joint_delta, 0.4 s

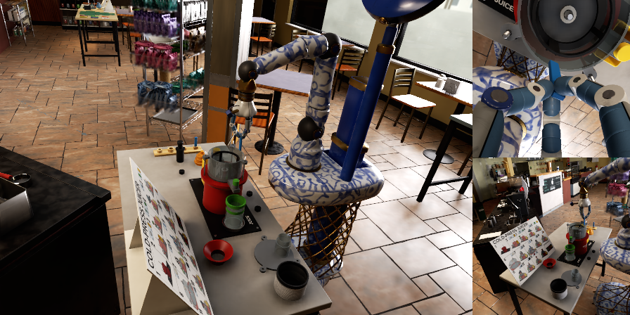R joints 0 -5 1 117 -2 69 92, 373 1 329, -2 -3 -100, 0 -100 3, 1, tips 0 -6 145, 10 6 146, -7 4 146. Torso joints 490. Base. Camera 834 1052 878, -34 -80 -50, -94 34 9

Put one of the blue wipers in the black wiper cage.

R495487507527489468507499t500507496i487494492m515495491 B500500500
